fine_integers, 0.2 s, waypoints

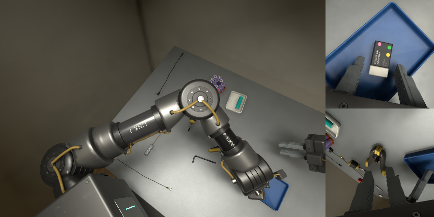R 644 -104 126, -28 64 -71, -30 -76 -57, 20. L 514 -144 36, 37 -33 -87, -67 -75 0, 47. Base. Camera 255 34 793, 21 37 -90, 78 -62 -7
64366,-10373,12568,-24065,2461,4921,1955,51398,-14369,3616,26806,-10229,7179,4731,0,0,0

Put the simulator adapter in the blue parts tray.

64360,-10403,12599,-24062,2538,4925,1955,50696,-13846,10009,26808,-10234,7160,4731,-24,0,-10
